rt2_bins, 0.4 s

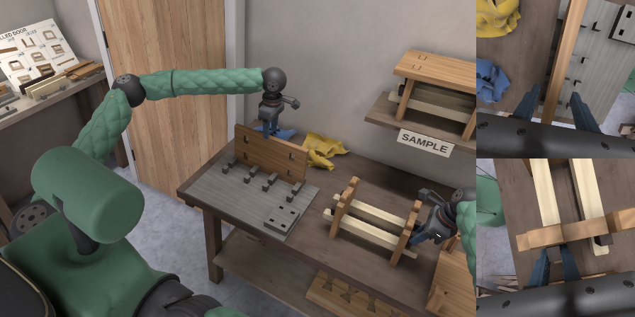R 700 -579 127, 0 37 -93, 100 0 0, 19. L 827 -9 216, 0 0 -100, -100 -1 0, 50. Base. Camera -152 -512 989, 64 42 -64, 55 -84 0

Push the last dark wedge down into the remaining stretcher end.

0 129 129 120 128 128 128 255 128 128 128 128 128 128 140 128 128 128
